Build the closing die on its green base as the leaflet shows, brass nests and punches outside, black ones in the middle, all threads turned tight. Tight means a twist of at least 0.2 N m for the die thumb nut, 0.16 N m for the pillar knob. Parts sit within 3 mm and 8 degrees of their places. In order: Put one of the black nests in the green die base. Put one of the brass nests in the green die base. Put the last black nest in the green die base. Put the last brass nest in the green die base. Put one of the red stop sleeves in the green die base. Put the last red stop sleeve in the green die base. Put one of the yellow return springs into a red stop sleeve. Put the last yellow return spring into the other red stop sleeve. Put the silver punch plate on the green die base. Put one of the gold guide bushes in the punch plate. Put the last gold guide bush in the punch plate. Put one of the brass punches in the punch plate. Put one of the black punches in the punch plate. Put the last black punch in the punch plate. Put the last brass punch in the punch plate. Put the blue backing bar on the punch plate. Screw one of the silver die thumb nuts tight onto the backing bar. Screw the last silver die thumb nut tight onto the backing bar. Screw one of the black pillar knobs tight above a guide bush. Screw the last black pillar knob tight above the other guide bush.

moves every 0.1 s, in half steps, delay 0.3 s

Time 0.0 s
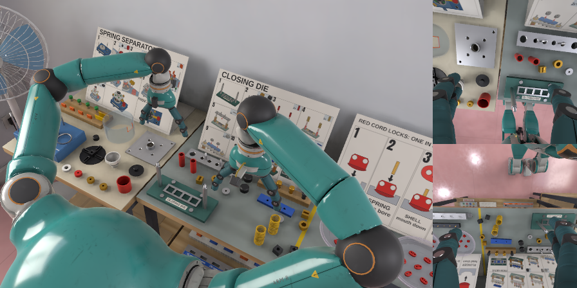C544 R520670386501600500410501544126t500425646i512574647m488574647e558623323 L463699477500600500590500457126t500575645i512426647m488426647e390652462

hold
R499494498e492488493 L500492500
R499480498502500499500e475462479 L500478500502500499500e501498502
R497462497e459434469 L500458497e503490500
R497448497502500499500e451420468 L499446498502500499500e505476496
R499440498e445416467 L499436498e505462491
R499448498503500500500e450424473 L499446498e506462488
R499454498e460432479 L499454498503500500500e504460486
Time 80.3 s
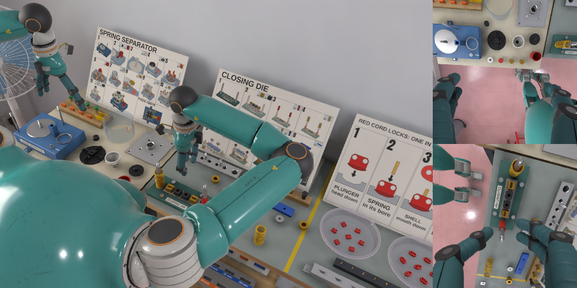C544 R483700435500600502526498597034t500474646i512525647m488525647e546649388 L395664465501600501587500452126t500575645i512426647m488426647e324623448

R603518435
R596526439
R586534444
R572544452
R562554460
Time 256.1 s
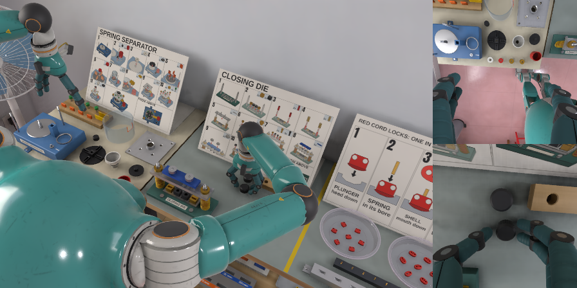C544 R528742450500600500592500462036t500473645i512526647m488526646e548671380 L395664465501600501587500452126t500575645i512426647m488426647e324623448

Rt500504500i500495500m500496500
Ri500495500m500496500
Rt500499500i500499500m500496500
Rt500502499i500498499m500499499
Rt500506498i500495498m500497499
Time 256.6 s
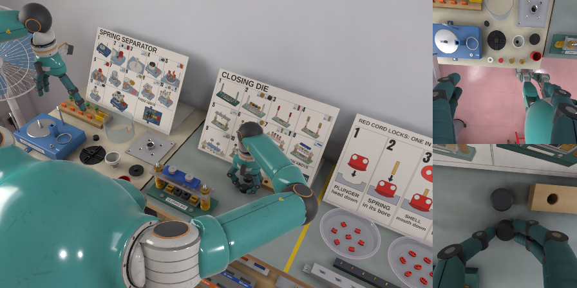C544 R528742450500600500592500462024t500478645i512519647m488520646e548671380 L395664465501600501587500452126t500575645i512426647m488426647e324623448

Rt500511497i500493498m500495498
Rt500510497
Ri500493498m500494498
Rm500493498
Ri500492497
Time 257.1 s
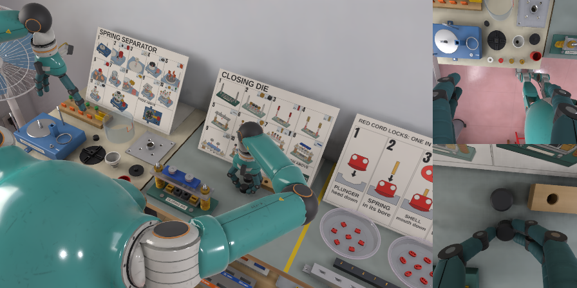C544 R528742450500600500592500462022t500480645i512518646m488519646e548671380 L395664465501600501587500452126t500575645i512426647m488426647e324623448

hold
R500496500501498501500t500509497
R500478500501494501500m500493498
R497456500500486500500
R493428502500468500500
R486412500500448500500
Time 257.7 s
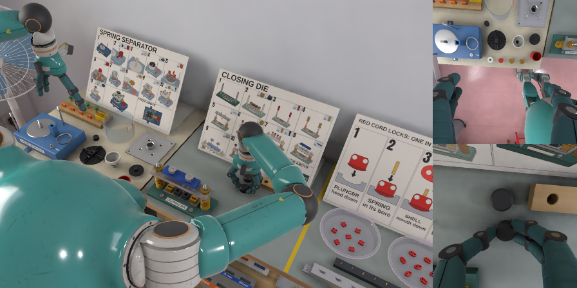C544 R528742450500600500593500462021t500480645i512518646m488519646e549671380 L395664465501600501587500452126t500575645i512426647m488426647e324623448

R474410498499432499500
R465418500499424499500
R453428500500420500500
R446442499500420500500
R438454499500418500500
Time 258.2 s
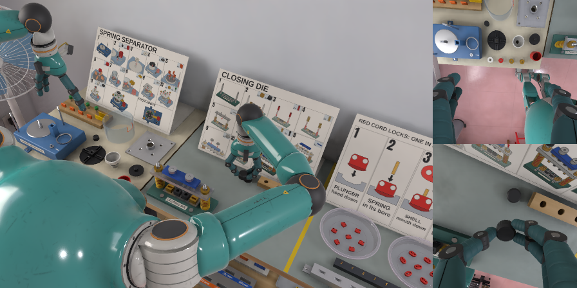C544 R526725450500600500600500491021t500480645i512518646m488519646e550661380 L395664465501600501587500452126t500575645i512426647m488426647e324623448

R434464501500418500500
R431474501499418501500
R431482501497418500500
R428490501500418500500
R426496499500420500500
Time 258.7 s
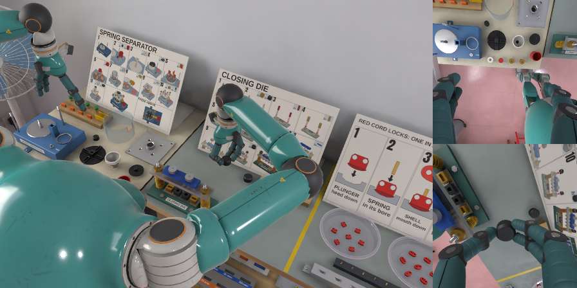C544 R510708450500600501573499568021t500480645i512518646m488519646e548653385 L395664465500600501588500452126t500575645i512426647m488426647e324623448

R424498500500420500500
R421500500500418500500
R414502501500418500500
R411502501500420500500
R404504500500426500500
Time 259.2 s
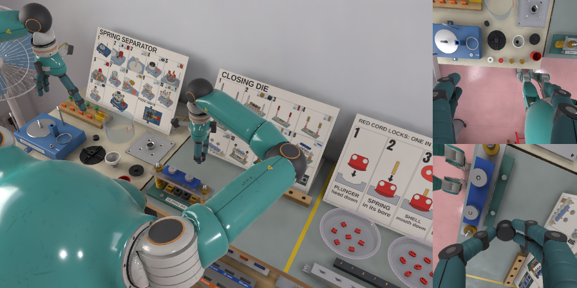C544 R490705450500600500506500600021t500480645i512518646m488519646e540652395 L395664465500600501587500452126t500575645i512426647m488426647e324623448

R405506502500436500500
R428512501500456500500
R456516500501476501500
R482512499501490501500
R494504500
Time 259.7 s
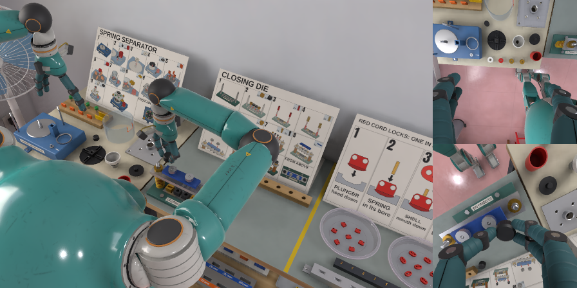C544 R465706450500600500439500580021t500480645i512518646m488519646e525652406 L395664465500600501587500452126t500575645i512426647m488426647e324623448

hold
hold
R500506500497500500500
R500512500
R500514500
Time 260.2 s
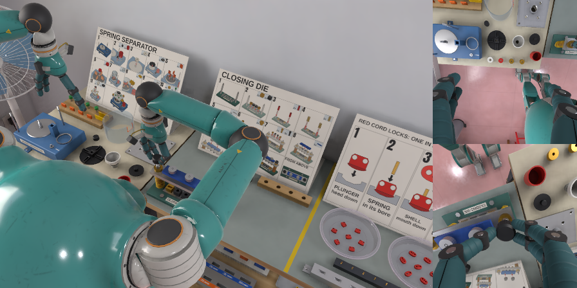C544 R459708450500600501431499572021t500480645i512518646m488519646e521653408 L395664465500600501587500452126t500575645i512426647m488426647e324623448

R500512500
R500512500
R500510500
R500506500
hold
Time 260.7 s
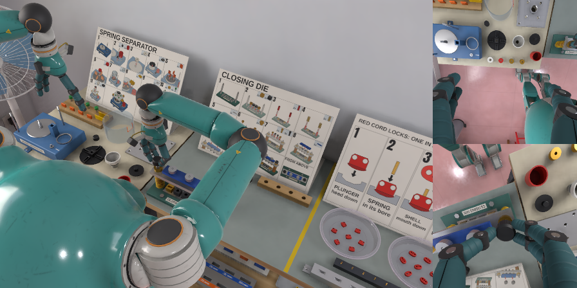C544 R459711450499600500431500572021t500480645i512518646m488519646e521655408 L395664465501600501587500452126t500575645i512426647m488426647e324623448

hold
R500502500500522500500t500517494i500487496m500487496
R500502500500550500500t500526488i500480492m500480492
R500500500499580499500t500527486i500479491m500479491
R499500501499604499500t500528486i500479491m500478491
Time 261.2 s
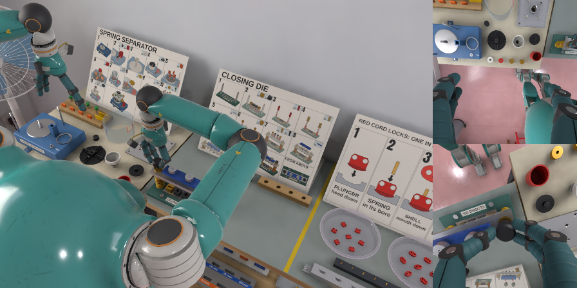C544 R459712450499600500432500573021t500480645i512518646m488519646e521656408 L395664465501600501588500452126t500575645i512426647m488426647e324623448

R499500501501616499500
R500500500501618499500
R500500500500618500500
R500500500500620500500e497514500
R500500500501620499500
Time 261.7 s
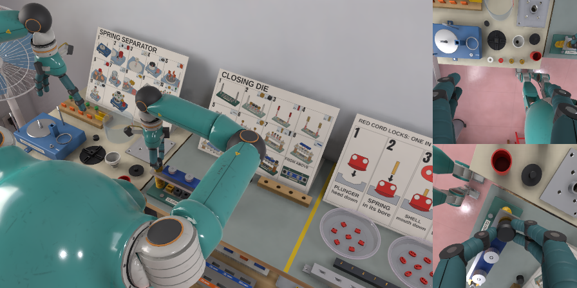C544 R459712450500600500512500599019t500481644i512517646m488518646e520656408 L395664465501600501587500452126t500575645i512426647m488426647e324623448

R500500500500618500500
R500500500500618500500
R500500500500620500500
R500500500500620500500
R500500500500620500500e496518499
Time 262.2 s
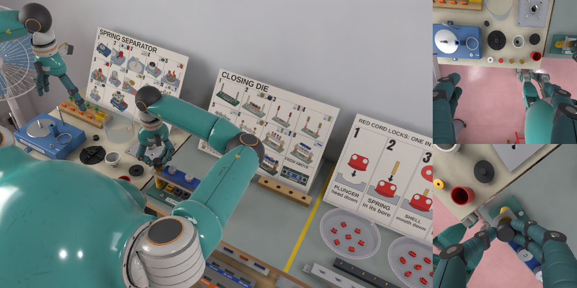C544 R459712450500600500594500535019t500481644i512517646m488518646e520659408 L395664465501600501587500452126t500575645i512426647m488426647e324623448

R501500499500618500500
R501500499500618500500
R499500499500618500500e500502500
R499500499501618499500e501488501
R500500497501618499500
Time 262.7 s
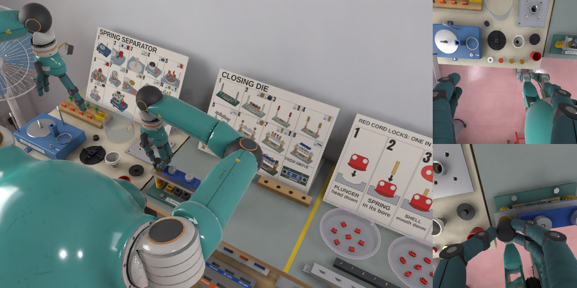C544 R459713451500600500573500431019t500481645i512517646m488518646e519663408 L395664465501600501588500452126t500575645i512426647m488426647e324623448

R499500499500618500500
R499500499500618500500
R499500499500618500500e501498501
R499500499501618499500e504488501
R499500499501620499500
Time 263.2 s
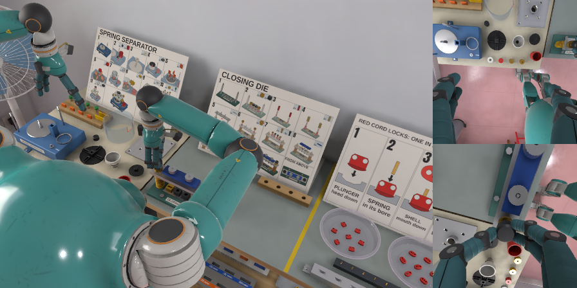C544 R459713451500600499471499404019t500481644i512517646m488518646e519663408 L395664465500600501587500452126t500575645i512426647m488426647e324623448

R499500499500618500500
R499500499500614500500
R499500499501592499500
R497500500501566499500t500521491i500484495m500483494
R499500501500534500500t500507497i500494498m500494498
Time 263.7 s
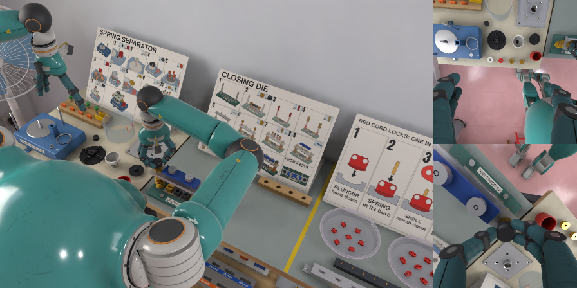C544 R459713450500600499402499481019t500481645i512517646m488518646e520663408 L395664465501600501587500452126t500575645i512426647m488426647e324623448

Rt500499500i500501500m500501500
R500498500500502500500t500498500i500502500m500502500
R500498500500496500500t500498500i500503500m500503500
R499498501500478500500t500497500i500504500m500504500
R499498501500454500500
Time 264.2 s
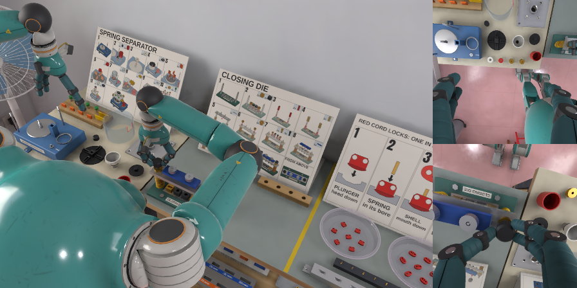C544 R459713450500600499402500522023t500478645i512518646m488519646e519664408 L395664465501600501588500452126t500575645i512426647m488426647e324623448

R499500501500422500500
R500500500500394500500i500503500
R500500500500384500500m500501500
R500500500500382500500m500501500
R501500499499382501500t500499500i500502500m500501500
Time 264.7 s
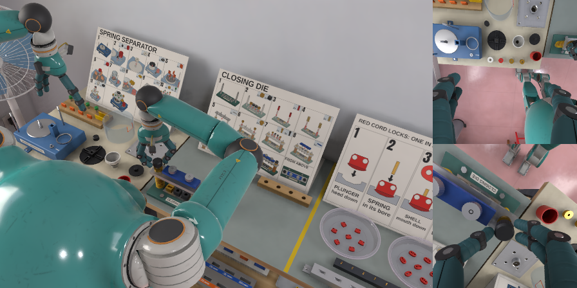C544 R459712450500600499402500478030t500475645i512522646m488523646e519663408 L395664465501600501588500452126t500575645i512426647m488426647e324623448

R501500499499380501500m500501500
R500500500500380500500
R499500501500380500500
R500500500500382500500
R501500501499380501500
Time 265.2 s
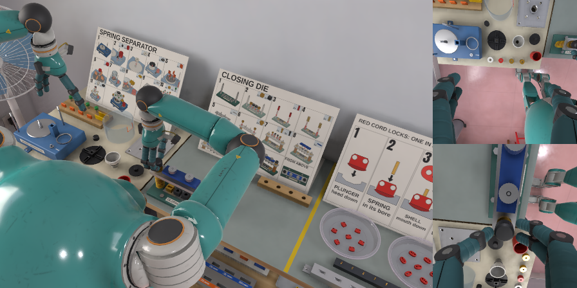C544 R459712450500600499476499403033t500474645i512525646m488524646e520659408 L395664465501600501587500452126t500575645i512426647m488426647e324623448

R500500500499380501500
R500500500500380500500
R500500500500382500500
R500500500499380501500
R500500500499380501500
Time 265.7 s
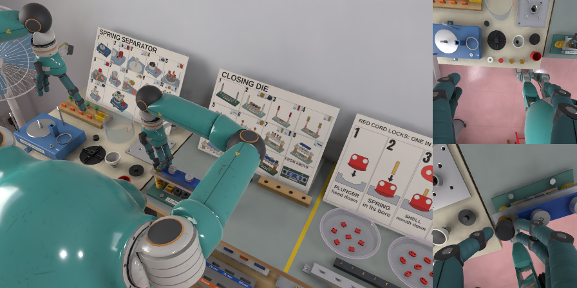C544 R459712450500600499576500435033t500474645i512525646m488525646e520657409 L395664465501600501587500452126t500575645i512426647m488426647e324623448

R500500500500382500500
R500498500500380500500
R500498500499380501500
R500500500499382501500
R501502501499382501500
